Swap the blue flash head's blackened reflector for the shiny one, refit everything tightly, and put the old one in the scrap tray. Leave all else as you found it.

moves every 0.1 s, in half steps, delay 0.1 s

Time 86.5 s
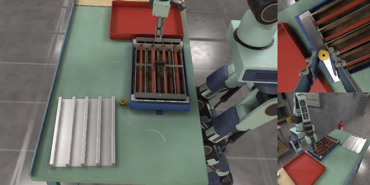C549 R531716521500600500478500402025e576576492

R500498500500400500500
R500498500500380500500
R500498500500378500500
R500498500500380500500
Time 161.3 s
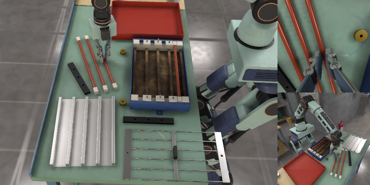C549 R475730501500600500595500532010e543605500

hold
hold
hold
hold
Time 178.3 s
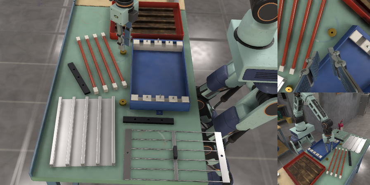C549 R493711495501600500565499576025e561585495

R466500399499528502500e478518456
R464500398499530502500
R466500396500530500500
R464500395500530500500
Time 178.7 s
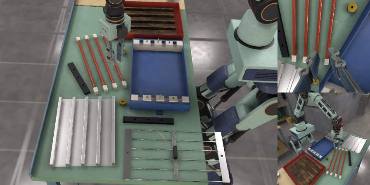C549 R486711473501600501580499560025e555590484

R464500395499530502500
R464500398499528502500
R464500395497528501500
R464502395500530500500
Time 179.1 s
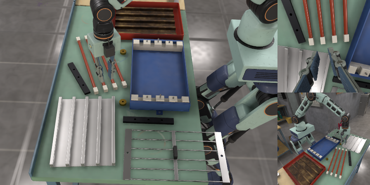C549 R478711450501600500591500541025e551598471

R464500398500530500500
R466500396499530502500
R464500398499530502500
R464504398499528502500
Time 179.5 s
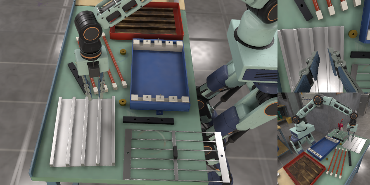C549 R470711428501600500598499520025e546611458

R468504412499524502500
R476504433499520502500
R484504457499512502500
hold
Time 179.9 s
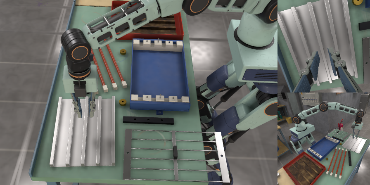C549 R465712413500600501600500505025e542627450

hold
hold
hold
R497522501
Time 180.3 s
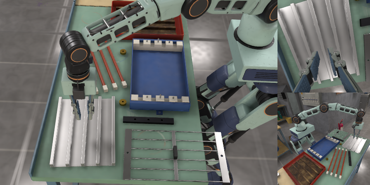C549 R464712413500600500600500505025e542627450

R496546502
R495566504
R495572504
R496558502
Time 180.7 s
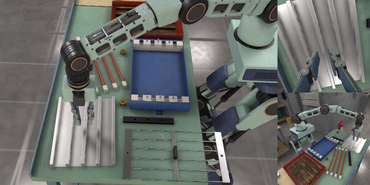C549 R463724414500600500600500505025e540633450

R497538501
R500516500
hold
hold
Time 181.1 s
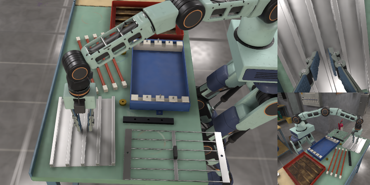C549 R463730414500600500600500505025e540636450

R500498500500500500475
hold
R500500500
hold
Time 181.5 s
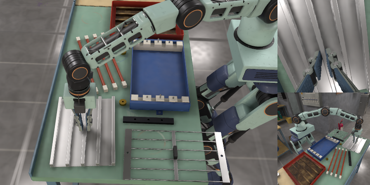C549 R463729414500600500600500505011e540636450

hold
hold
hold
hold
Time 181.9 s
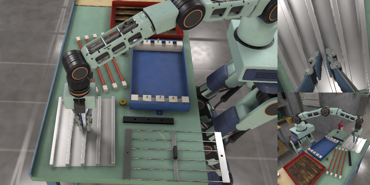C549 R463729414500600500600500505011e540636450

R500478500
R502452501
R508420510
R521406523
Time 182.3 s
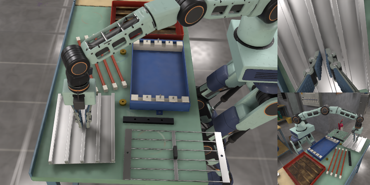C549 R464721414500600500600500505011e541629450

R540412541500502500500
R561436561
R573464576501502498500
R577484581501502498500e549406547
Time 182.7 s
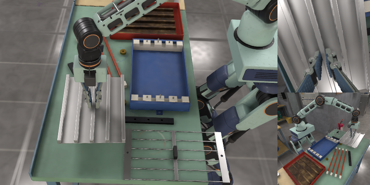C549 R476706426499600499600501504011e552604457

R578498579
R580498580502504497500
R580498580
R579498582501502498500
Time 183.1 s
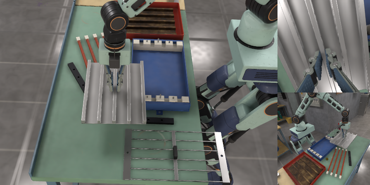C549 R493706444499600500600501502011e563588467

R577498581501502498500
R579498582
R579500582501502498500
R577498581501504498500
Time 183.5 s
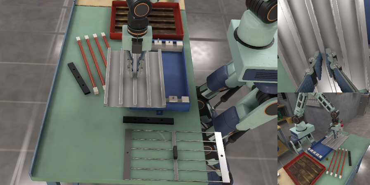C549 R510706461499600499600501501011e574578476

R577500581
R575506580501502498500
R569520571501502498500
R554532557
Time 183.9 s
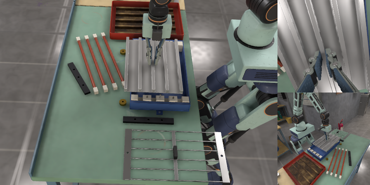C549 R526708477499600499600501499011e584572483

R533542534
R510540511
R501526498
R499508497
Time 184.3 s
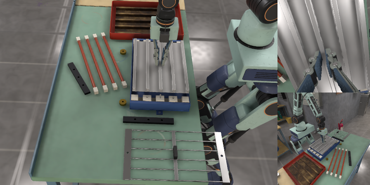C549 R530716482500600500600500498011e580573484

R500498500
hold
hold
R500500500
R500502500
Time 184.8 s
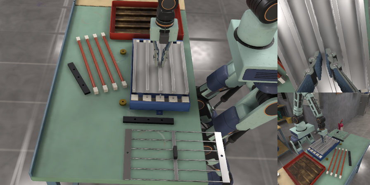C549 R530717482500600500600500498011e579574483

R500506500
R500508500
R500510500
R500510500
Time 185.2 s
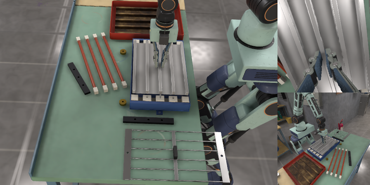C549 R530718482500600500600500499011e577575483

R500508500
R500508500
R500510500
R500510500
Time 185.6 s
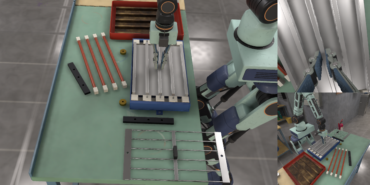C549 R530721482500600500600500499011e575576483

R500508500
R502508501
R502510501
R500510500
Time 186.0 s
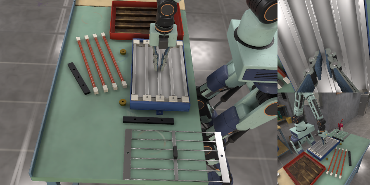C549 R530723482500600500600500498011e573577482

R500510500
R500508500
R500508500
R500510500
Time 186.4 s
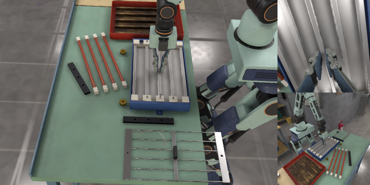C549 R530725482500600500600500498011e571578482

R500510500
R500510500
R501508498
R500508500
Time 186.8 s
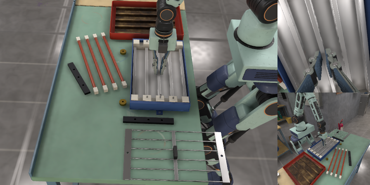C549 R530728482500600500600500499011e569579482

hold
R500498500
hold
hold
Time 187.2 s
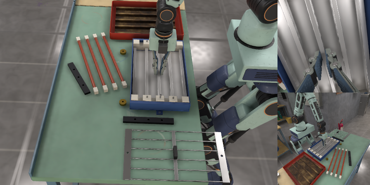C549 R530728482500600500600500499011e569579482

hold
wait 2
R500500500500500500513
hold
hold
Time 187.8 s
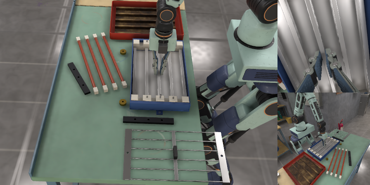C549 R530728482500600500600500498013e569579482

hold
R500498500
R500482500
R497462501
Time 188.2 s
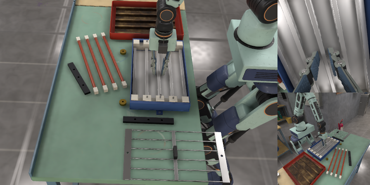C549 R530727482500600500600500499024e571579482

R484442507500498500500
R463430517500492500500
R437438529500486500500
R420460538501484498500
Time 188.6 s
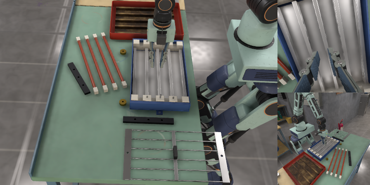C549 R525715484499600500600501502024e577575485

R408484542501480498500
R404496544500480500500
R405502542500480500500
R404504544499480502500
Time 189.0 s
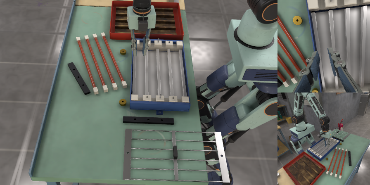C549 R505711493501600500599499516024e566581489

R408510542499480502500
R415518539501482503500
R438526528501488503500
R467530515501492503500
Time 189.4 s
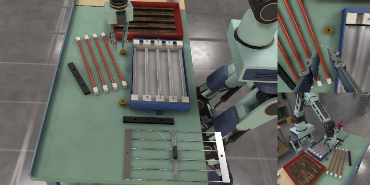C549 R486714502501600500595499530024e554591493

R487520506
hold
hold
hold
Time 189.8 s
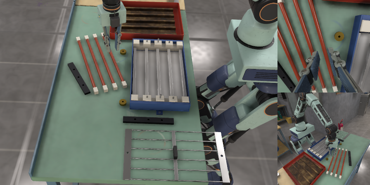C549 R484717504500600500595500533024e552593494

R500516500
R500534500
R500548500
R501552498
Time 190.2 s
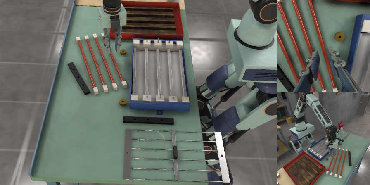C549 R484722504500600500595500532024e549596494

R500542500
R500528500
R500512500
hold
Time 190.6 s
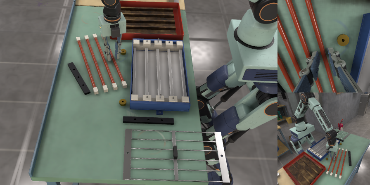C549 R484730504500600500595500532024e546599494

hold
R500500500500500500476
hold
hold
hold
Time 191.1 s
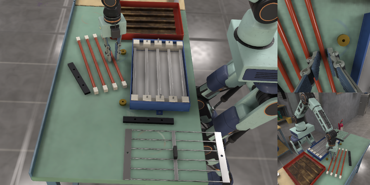C549 R484730504500600500595500532011e546599494

hold
hold
hold
hold
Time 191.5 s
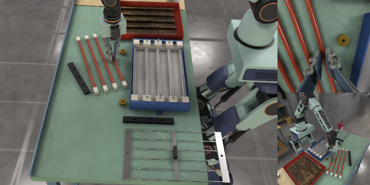C549 R484730504500600500595500532010e546599494

R500478500
R501452498
R512424496500502500500
R527410491500504500500
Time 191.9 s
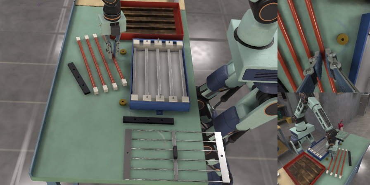C549 R484725503500600500595500532010e548597494

R553418483501508498500
R579438476499512497500
R596466467499516497500
R601484466501516498500
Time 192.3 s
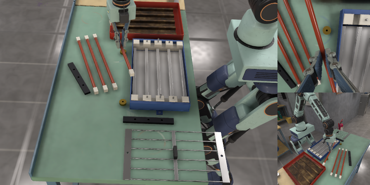C549 R497708499499600500597501525010e566581490

R605496464501516498500
R604498466499516497500
R604500466499516497500
R604500466498516499500
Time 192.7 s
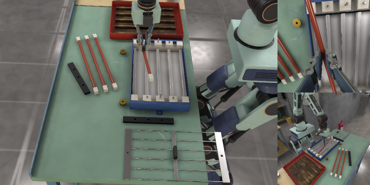C549 R519707491499600500599501513010e582572487

R607504465498518499500
R600510468501516498500
R586524471501512498500
R564538476499510497500
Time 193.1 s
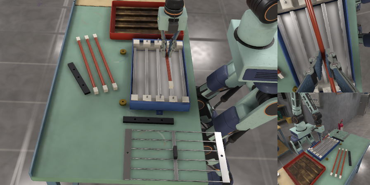C549 R542709484499600500600501501010e595568486

R536546487
R512542496
R500524500
R499508502
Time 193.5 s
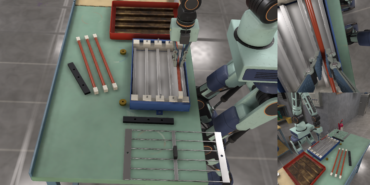C549 R548717481500600500600500498010e590570484

hold
hold
hold
R500502500
R500504500
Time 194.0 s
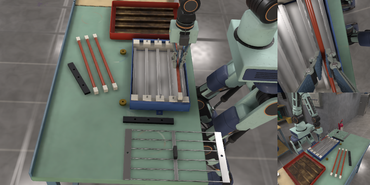C549 R548718481500600500600500498010e588570484

R500506500
R500508500
R500510500
R500512500
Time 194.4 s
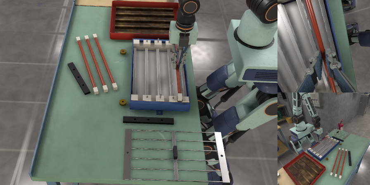C549 R548720481500600500600500498010e586571484

R500512500
R498510499
R500510500
R500512500
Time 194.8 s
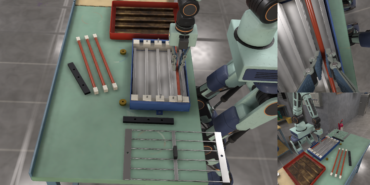C549 R548722481500600500600500498010e584572483

R500512500
R498512499
R498512499
R500512500
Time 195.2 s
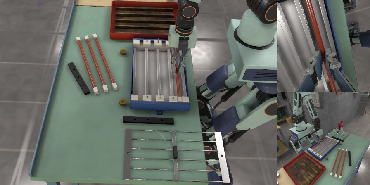C549 R548724481500600500600500498010e581573483

R500514500
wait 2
R500506500
R500498500
R500496500
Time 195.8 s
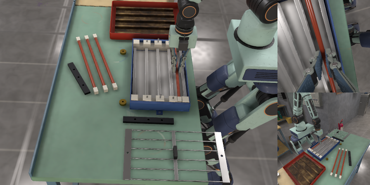C549 R548724481500600500600500498010e582573483

hold
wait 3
R498502499
R498506499
R500510500
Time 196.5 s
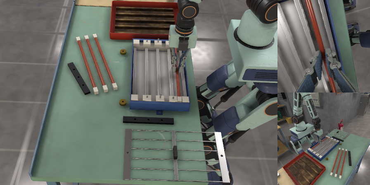C549 R548724481500600500600500498010e582573483

R500512500
R500514500
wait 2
R498500499
hold
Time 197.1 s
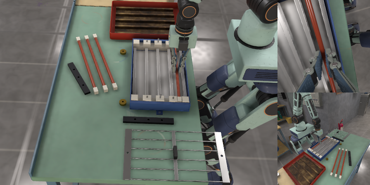C549 R548724481500600500600500498010e582573483

hold
hold
R500500500
hold
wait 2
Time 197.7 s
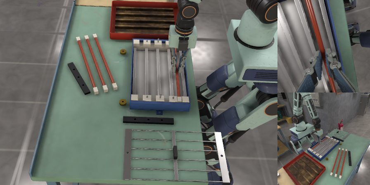C549 R548724481500600500600500498010e582573483

R500500500500500500512
hold
hold
hold
R500498500
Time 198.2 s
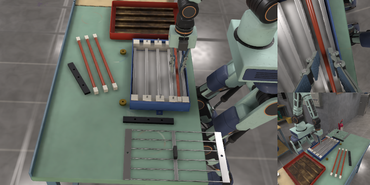C549 R548724481500600500600500498022e582573483

R500486500
R493470503
R474452508500496500500
R449444513500492500500
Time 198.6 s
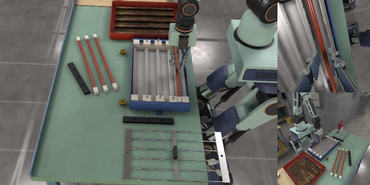C549 R547719482500600500600500498022e587570484

R422456520500490500500
R405474524500488500500
R397492526500486500500
R400500525502486501500
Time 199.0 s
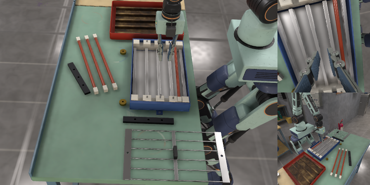C549 R530711486500600500600500506022e582573486

R397500526502486501500
R400500525499486502500
R400502525499488502500
R399502527501488503500
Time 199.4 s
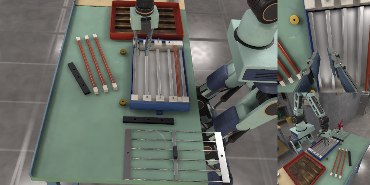C549 R510711491501600500599499516022e571578487

R400502525501486503500
R400504525499486502500
R404512525499486502500
R411520522501488503500
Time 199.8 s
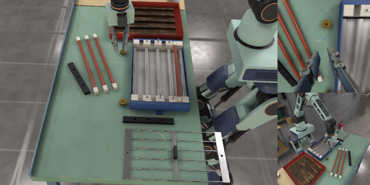C549 R489711497501600500597499525022e557588489

R437528515501492503500
R468528506
R489516503501498503500
hold
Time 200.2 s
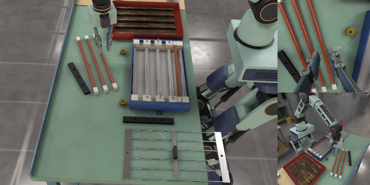C549 R475717501501600500595499532022e547599492

hold
hold
R500518500
R500536500
